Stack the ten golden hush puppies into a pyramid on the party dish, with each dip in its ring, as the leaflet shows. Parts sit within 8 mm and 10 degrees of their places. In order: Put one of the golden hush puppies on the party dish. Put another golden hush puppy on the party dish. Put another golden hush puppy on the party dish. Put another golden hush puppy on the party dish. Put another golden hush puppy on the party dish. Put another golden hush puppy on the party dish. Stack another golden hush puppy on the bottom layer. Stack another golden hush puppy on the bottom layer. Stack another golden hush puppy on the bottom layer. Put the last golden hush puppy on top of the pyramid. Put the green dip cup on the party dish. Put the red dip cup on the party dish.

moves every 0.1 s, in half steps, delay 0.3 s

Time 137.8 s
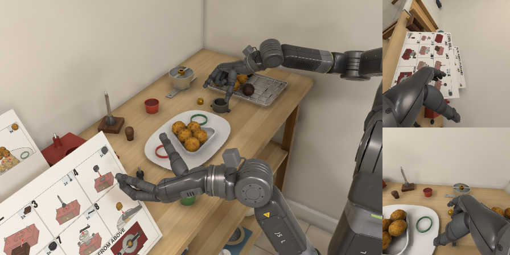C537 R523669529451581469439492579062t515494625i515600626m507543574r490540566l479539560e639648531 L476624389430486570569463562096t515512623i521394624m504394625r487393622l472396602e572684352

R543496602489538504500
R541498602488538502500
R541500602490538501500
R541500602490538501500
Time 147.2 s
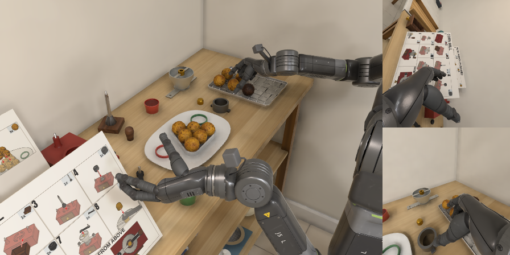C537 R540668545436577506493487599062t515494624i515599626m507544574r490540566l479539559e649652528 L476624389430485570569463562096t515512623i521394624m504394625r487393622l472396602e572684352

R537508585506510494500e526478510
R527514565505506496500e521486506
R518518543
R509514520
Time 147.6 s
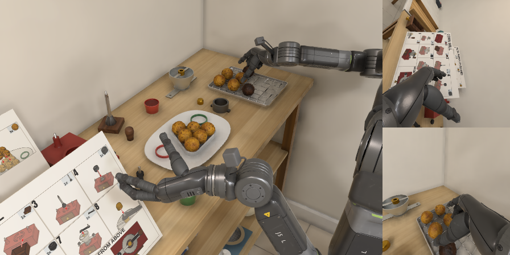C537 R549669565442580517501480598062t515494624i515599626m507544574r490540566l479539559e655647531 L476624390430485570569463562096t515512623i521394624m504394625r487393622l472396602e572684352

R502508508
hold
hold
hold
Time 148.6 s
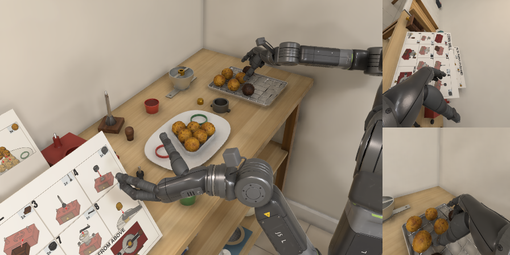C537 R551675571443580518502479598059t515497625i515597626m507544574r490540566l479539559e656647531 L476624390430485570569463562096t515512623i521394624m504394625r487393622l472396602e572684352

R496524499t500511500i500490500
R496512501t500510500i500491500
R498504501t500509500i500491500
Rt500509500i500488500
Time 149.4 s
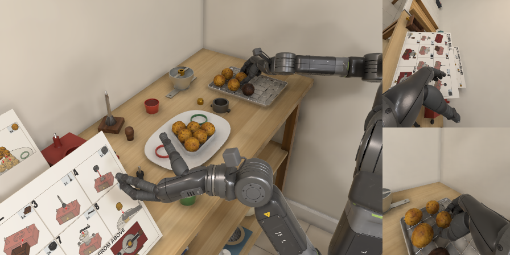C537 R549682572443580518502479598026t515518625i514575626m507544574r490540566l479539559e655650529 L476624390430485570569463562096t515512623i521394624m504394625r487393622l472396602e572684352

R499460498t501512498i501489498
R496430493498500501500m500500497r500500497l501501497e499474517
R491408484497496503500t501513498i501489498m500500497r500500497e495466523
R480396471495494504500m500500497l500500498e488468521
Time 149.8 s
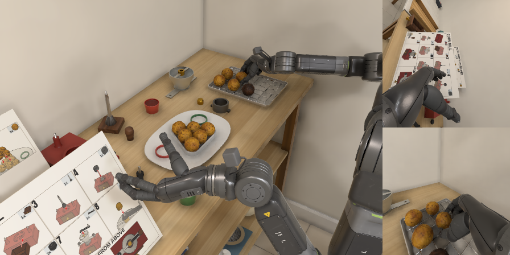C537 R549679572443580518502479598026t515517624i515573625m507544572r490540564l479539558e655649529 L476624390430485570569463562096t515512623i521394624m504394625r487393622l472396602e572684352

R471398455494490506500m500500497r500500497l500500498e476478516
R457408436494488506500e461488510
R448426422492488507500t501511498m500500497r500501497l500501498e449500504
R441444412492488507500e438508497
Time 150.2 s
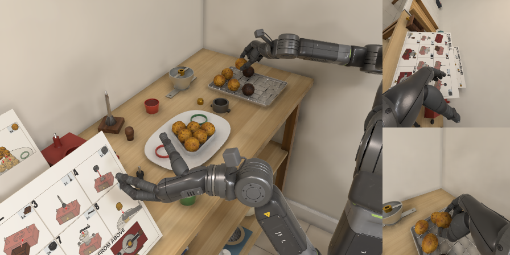C537 R546660566440579514499482598025t515518624i515573625m507544568r490540561l479540555e652644533 L476624390430485570569463562096t515512623i521394624m504394625r487393622l472396602e572684352

R438462404492488507500m500500497r500501497l500501498e432516490
R436476403492488507500e430520484
R435486401492488509500m500501498r500501498l500501498e430522478
R435496401492488509500e431524474
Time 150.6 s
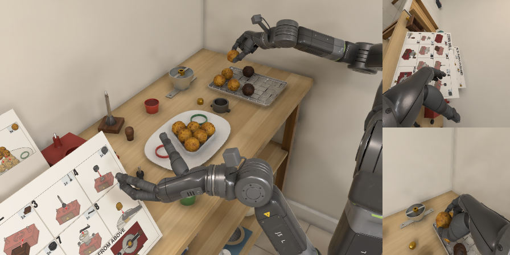C537 R535649550436576505492487599025t515519624i515573625m507544565r490541558l479541553e641645533 L476624390430485570569463562096t515512623i521394624m504394625r487393622l472396602e572684352

R434506399492488509500e433526467
R435514401492488507500r499502499e435526462
R437518402492488509500e439526459
R437526402492488509500e444528457
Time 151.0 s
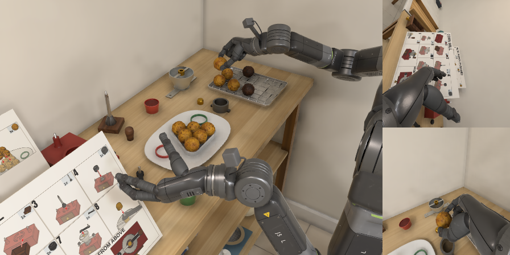C537 R522648529432573495485492598025t515519624i515573625m507545563r490542556l478542551e627650528 L476624389430486570569463562096t515512623i521394624m504394625r487393622l472396602e572684352

R438532404492488509500e448528454
R439536406492488507500e453528450
R441544407492488507500e458528448
R449552418494490506500e465528448
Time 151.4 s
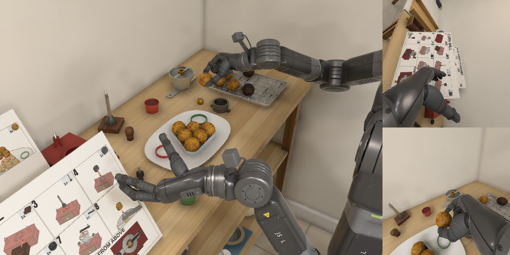C537 R509652510429569486477496597025t515519624i515573625m507545563r490543556l478542551e616655519 L476624389430486570569463562096t515512623i521394624m504394625r487393622l472396602e572684352

R456558428495494506500e474526452
R470558451497496503500
R483552474
R495542491
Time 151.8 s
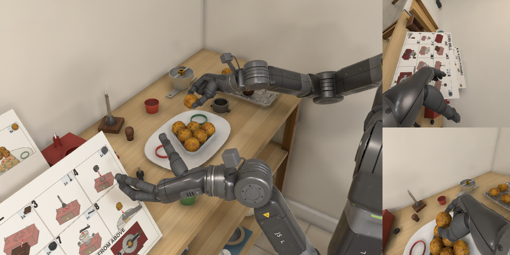C537 R498662493427565478471500596025t515519624i515573625m507545563r490543556l478542551e608660509 L476624389430486570569463562096t515512623i521394624m504394625r487393622l472396602e572684352

R501530497
R503522501
R503518501
R501508502
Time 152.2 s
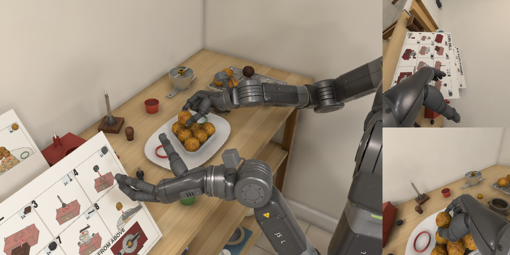C537 R496671489427564477470500595025t515519624i515573625m507545563r490543556l478542551e609663505 L476624389430485570569463562096t515512623i521394624m504394625r487393622l472396602e572684352

hold
hold
hold
hold
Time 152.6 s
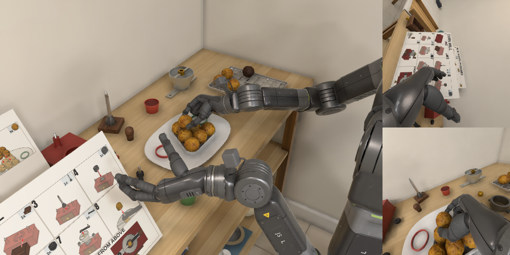C537 R496674489427564477470500595025t515519624i515573625m507545563r490543556l478542551e609664504 L476624389430485570569463562096t515512623i521394624m504394625r487393622l472396602e572684352

R503500503
hold
hold
hold
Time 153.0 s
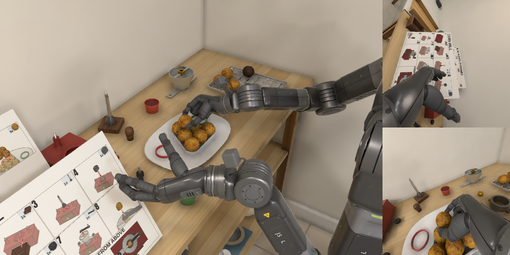C537 R496674489427564477470500595025t515519624i515573625m507545563r490543556l478542551e610664504 L476624389430485570569463562096t515512623i521394624m504394625r487393622l472396602e572684352

R501498502t500508499i501491499
R501496502t500503500i500497500
Rt500499500i500501500
Rt500499500i500501500
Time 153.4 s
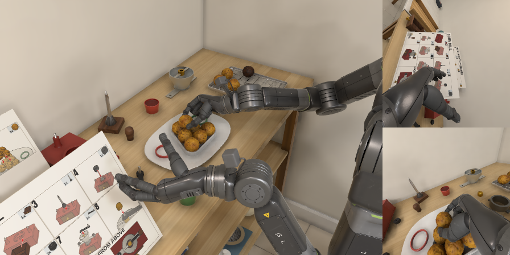C537 R496674489427564477470500595025t515518624i515573625m507545563r490543556l478542551e610664505 L476624389430485570569463562096t515512623i521394624m504394625r487393622l472396602e572684352

Rt500498500i500502500
Rt500498500i500502500
R501496502t500495500i500507500m500499502r500499501l500499501
R501490502t500490500i500512500m500499505r500499502l500500503
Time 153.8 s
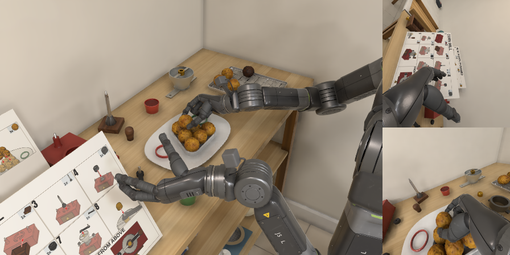C537 R496674489427565477470500595029t515516624i515575626m507545563r490543556l478542551e610664505 L476624389430485570569463562096t515512623i521394624m504394625r487393622l472396602e572684352

R501478502t500485500i500516500m500498507r500498506l500499504
R504466505t500483500i500517500m500499507r500499504l501497504e493488511
R519462527500502500500i500513500m499500506r500499507l501498505e508486527
R538466555499506498500r500499505l500500503e528486542
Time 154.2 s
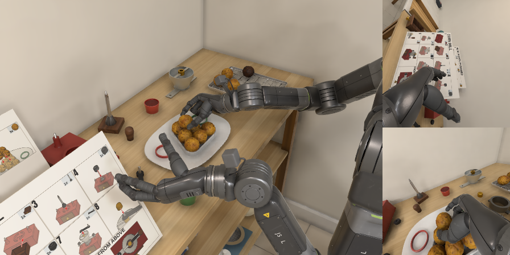C537 R496672489427565477470500595043t515507624i515587626m507544568r490542558l478541553e609664505 L476624389430485570569463562096t515512623i521394624m504394625r487393622l472396602e572684352

R556474579497510497500l500501503e546488546
R563482587496512495500m500500501r500500502l501500502e554488546
R565492593496514493500r500500501l501500501e558486544
R565496593496514493500l501499501
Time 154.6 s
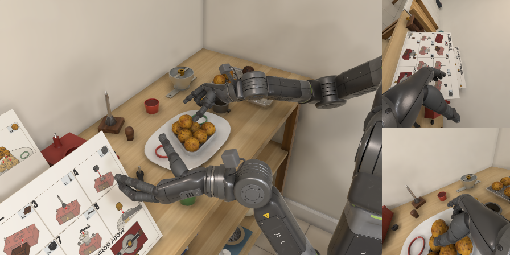C537 R502665498427565479473501596062t515495624i515600626m506544573r490540565l478540558e613661512 L476624389430486570569463562096t515512623i521394624m504394625r487393622l472396602e572684352

R563498593496514493500
R563500593496514493500
R564502591495514491500e559478534
R565502593495516491500e559474534
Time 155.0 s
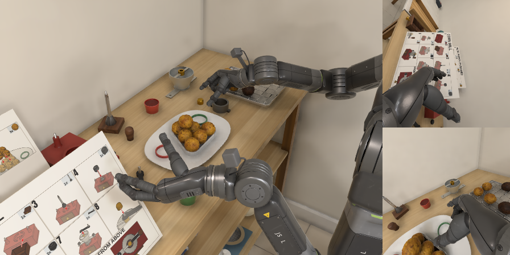C537 R515664517428568484483505598062t515495624i515600626m506543574r490540566l479539560e625659520 L476624389430485570569463562096t515512623i521394624m504394625r487393622l472396602e572684352

R563506593496516493500e558474530
R563510593496516493500e558476526
R561512592496514493500
R559512588496514493500
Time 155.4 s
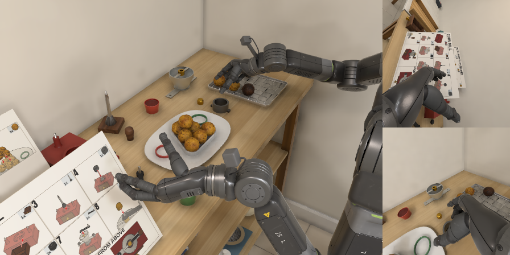C537 R528665535430571489493509599062t515495624i515600626m506543574r490540566l479539560e637654526 L476624389430485570569463562096t515512623i521394624m504394625r487393622l472396602e572684352

R552518578498510494500
R541520564499508496500
R527522544
R515518527
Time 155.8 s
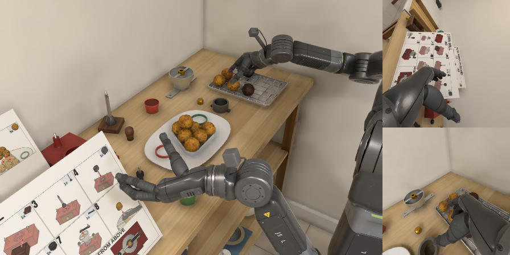C537 R539668553433574493503511599062t515495624i515600626m506543574r490540566l479539560e647650530 L476624390430485570569463562096t515512623i521394624m504394625r487393622l472396602e572684352

R506512511
R501504504
hold
hold
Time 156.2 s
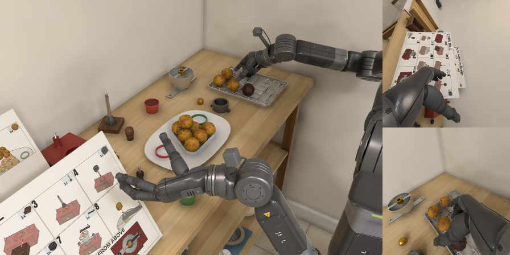C537 R543672560433574494505512599062t515495624i515600626m506543574r490540566l479539560e651649530 L476624390430485570569463562096t515512623i521394624m504394625r487393622l472396602e572684352

hold
hold
R497498499
R497498497
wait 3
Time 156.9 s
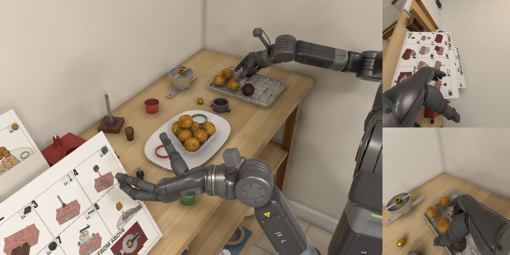C537 R543673559433574495505512599062t515495624i515600626m506543574r490540566l479539560e651650530 L476624390430485570569463562096t515512623i521394624m504394625r487393622l472396602e572684352

R496510499t500503500
R493524498t500509500i500494500e497504497
R491538499t500512500i500491500
R491540499t500512500i500491499
R493536498t500512500i500491499
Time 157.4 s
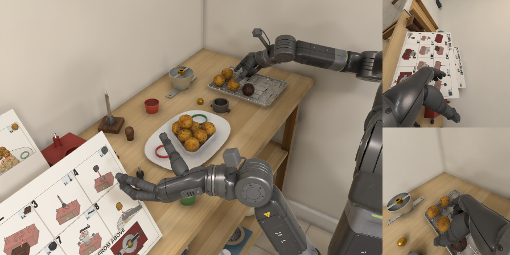C537 R542674559433574495505511599060t515496624i515599626m506543574r490540566l479539560e651650529 L476624390430485570569463562096t515512623i521394624m504394625r487393622l472396602e572684352

R495524497t500512500i500490500
R497512499t500511500i500488500
Rt500510500i500488500
Rt500508500i500488500
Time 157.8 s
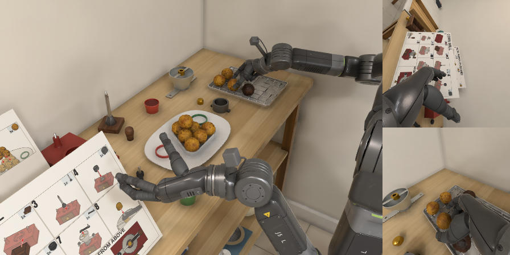C537 R541681559433574494505512599039t515511624i515587625m506543574r490540566l479539560e650653528 L476624390430486570569463562096t515512623i521394624m504394625r487393622l472396602e572684352

Rt500497500i500494500
Rt501501499i501496499r500500499l500500499
Rt501506498i501492498m500500497r500500497l500500497
Rt501511498i501492498l501500497
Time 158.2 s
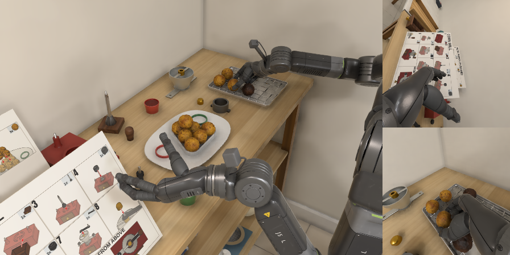C537 R541682559433574495505511599026t514519625i514576626m506543574r490540566l479539560e650653527 L476624389430485570569463562096t515512623i521394624m504394625r487393622l472396602e572684352

R499496498m500500497r500500497
R497482497t501512499i501490499m500500497r500500497l501501497
R495464491m500500497
R483450466500502500500i501489498m500500497r500500497
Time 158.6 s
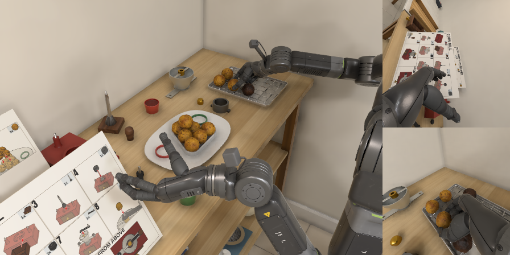C537 R541682559433574494505512599025t515519624i515574625m506543571r490540563l479539557e650653527 L476624390430485570569463562096t515512623i521394624m504394625r487393622l472396602e572684352

R469446436501504502500i501488498m500500497r500500497l500500498e460506498
R454448410501508504500e439516488
R451452400501510504500t500511498m500500497r500501497l500500498
R450456394500512506500
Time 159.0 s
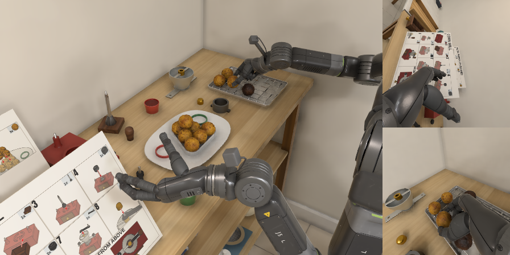C537 R539676555433574495505512599024t515520624i515574625m506543568r490540560l479540554e646653528 L476624390430485570569463562096t515512623i521394624m504394625r487393622l472396602e572684352

R450462394500512506500
R447466393500512506500m500501498r500501499l500501499e404520457
R447466393500512506500e401512454
R447470391500512506500e401508445
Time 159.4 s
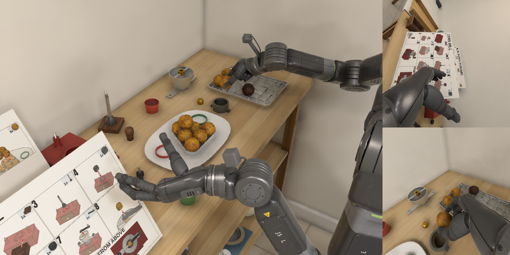C537 R529666536430572500512512599024t515520624i515574625m506544565r490541557l479540552e630658521 L476624389430485570569463562096t515512623i521394624m504394625r487393622l472396602e572684352

R448474390499512504500t501511498i502489498m500501499r499501499l500501499e402506437
R448480390501514504500e407500431
R448486390502514506500e411498425
R448494390500512506500e420496419
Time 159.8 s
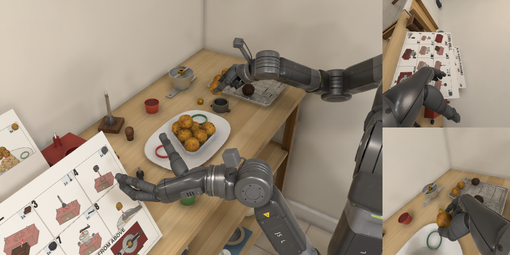C537 R519660515428569506520512597024t515520624i515574625m506545563r490541557l478541551e611660511 L476624389430485570569463562096t515512623i521394624m504394625r487393622l472396602e572684352

R449504392500510506500e429496415
R454520401499510504500e444496421
R461538416499508504500e455488445
R475550447e476488478
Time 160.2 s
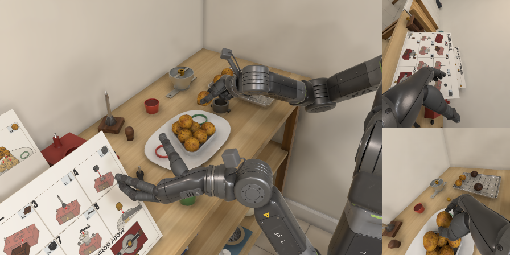C537 R509658493426566513528513595025t515520624i515574625m506545562r490542556l478542551e595659495 L476624389430486570569463562096t515512623i521394624m504394625r487393622l472396602e572684352

R488554476501502502500e492492501
R499546496e504502505
R502532499e507506502
R502522499
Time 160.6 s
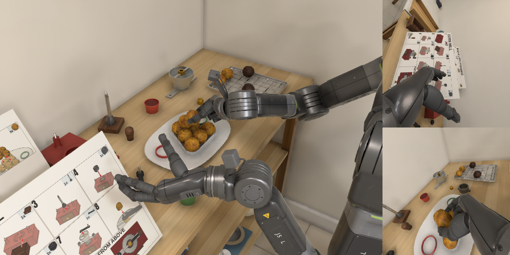C537 R501666478425564517532513594025t515520624i515574625m506545562r490542556l478542551e589658489 L476624389430485570569462562096t515512623i521394624m504394625r487393622l472396602e572684352

R502518499
R503512501
hold
hold
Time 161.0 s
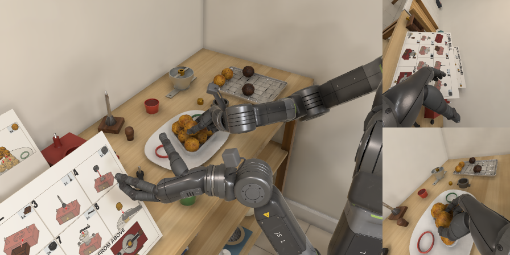C537 R501673478425564517533513594025t515520624i515574625m506545562r490542556l478542551e590659488 L476624389430485570569463562096t515512623i521394624m504394625r487393622l472396602e572684352

hold
R501498502t501506499i500495499
R501496502t499500500i500500501
Rt500499500i500501500
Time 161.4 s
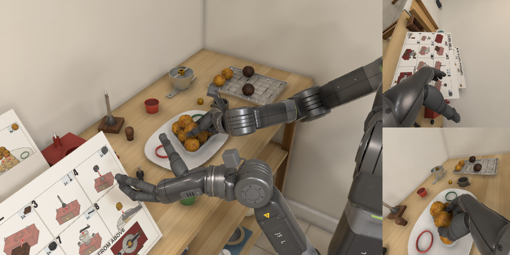C537 R502674478425564517533513594025t515520624i516574625m506545562r490542556l478542551e591659488 L476624389430485570569463562096t515512623i521394624m504394625r487393622l472396602e572684352

Rt500498500i500501500
Rt500498500i500502500
Rt500498500i500503500
R501496502t500491500i500509500m500499504r500500503l500499503
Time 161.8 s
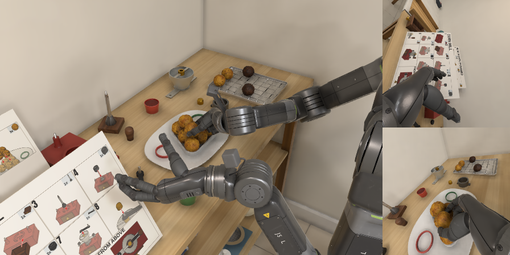C537 R502673478425564517533513594028t515518625i515576625m506545562r490542556l478542551e591659489 L476624389430485570569463562096t515512623i521394624m504394625r487393622l472396602e572684352

R501490502t500487500i500513500m500498507r500499503
R501476502t501483500i500517500m500499508r500498507l501498506e488484510
R504462505t501484500i500516500m500499507l500499504e486478517
R512450532500504500500i500510500m500500505l500500503e495478529
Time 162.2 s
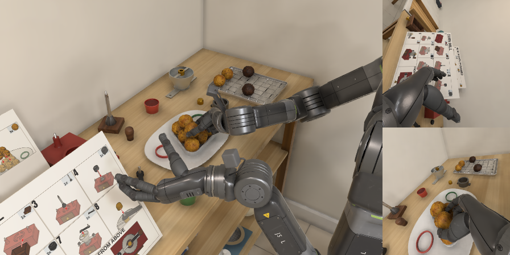C537 R501673478425564517533513594039t514510625i515584626m506544566r490542558l478541553e590659489 L476624389430485570569463562096t515512623i521394624m504394625r487393622l472396602e572684352

R522450564500510500500r500500502l500500502e506482538
R532460593500520500500t500499500r500500502e515486546
R536476606500528500500m500500501e520492544
R538488612500532500500r500500502l501500501e526506528
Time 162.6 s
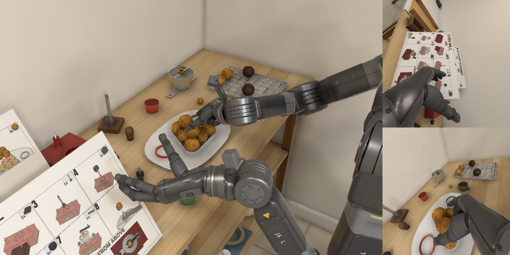C537 R503664484426564519535513593062t515494625i515600626m506543573r490540563l478540557e589655494 L476624389430485570569463562096t515512623i521394624m504394625r487393622l472396602e572684352

R538494612500532500500e530518514
R540500611500532500500e529518512
R538504614500532500500l500499501e526508521
R538508614500532500500e522498529
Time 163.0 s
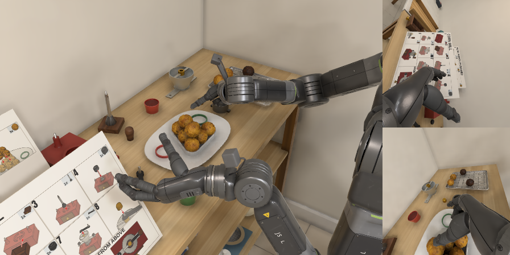C537 R510661505431564533553513584062t515494625i515599626m506543574r490540566l479540559e594656500 L476624389430485570569463562096t515512623i521394624m504394625r487393622l472396602e572684352

R536510614500532500500e520494531
R536512612501532502500e517490528
R536514612501532502500e512494519
R536520612500532500500e508496512
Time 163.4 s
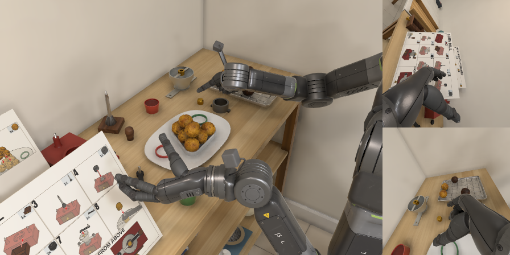C537 R518663528440565547569513571062t515494625i515599626m506543574r490540566l478539560e599656505 L476624389430486570569463562096t515512623i521394624m504394625r487393622l472396602e572684352

R535524609500532500500e501502502
R531524597502524499500e501500502
R526526582502518499500
R516526558
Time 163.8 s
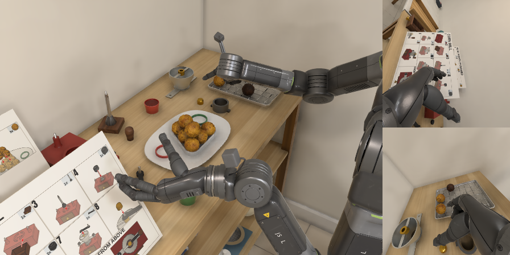C537 R525667551451565559583514554062t515494625i515599626m506543574r490540566l478539560e601655508 L476624389430486570569463562096t515512623i521394624m504394625r487393622l472396602e572684352

R509522535e499508492
R505512515e498510488
hold
hold
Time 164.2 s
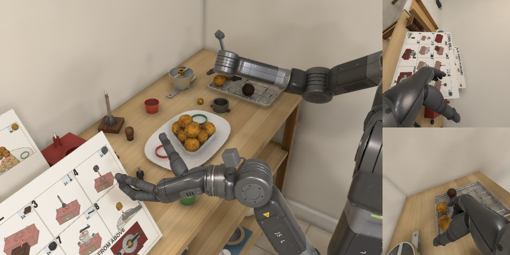C537 R528672564456564563587513547062t515494625i515599626m506543574r490540566l478539560e601655508 L476624390430486570569463562096t515512623i521394624m504394625r487393622l472396602e572684352

hold
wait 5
R501512504t500505500i500497500
R500524506t500510500i500492500
R498538507t500511500i500491500
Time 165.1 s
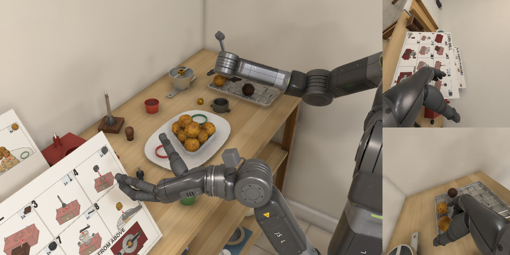C537 R528673565456564563587513547062t515494625i515599626m506543574r490540566l478539560e601656507 L476624389430486570569463562096t515512623i521394624m504394625r487393622l472396602e572684352

R496540508t500510499i500491499
R498536507t500510499i500491499
R497524505t500510500i500490500
Rt500511500i500488500
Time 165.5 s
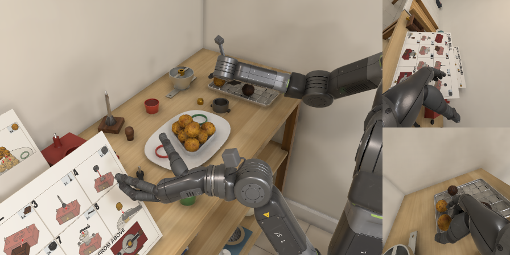C537 R528679566456564563587513547046t515506625i515589626m506543574r490540566l478539560e601657506 L476624389430486570569463562096t515512623i521394624m504394625r487393622l472396602e572684352

R500502500t500510500i500488500
Rt500509500i500488500
Rt500501500i500499500
Ri500496499m500500499
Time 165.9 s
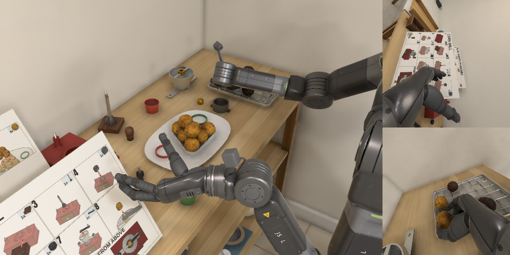C537 R527682567456564563587513547027t515518624i515576626m506543574r490540566l478539560e601657505 L476624389430486570569463562096t515512623i521394624m504394625r487393622l472396602e572684352

R502496499t500506499i501492498m500500497r500500497l501501498
R502484499t500509498i501488498
R500468494t501510498i501490498m500500497l501501497
R492458469500492500500t501512498i501488498m500500497r500500497l501500497
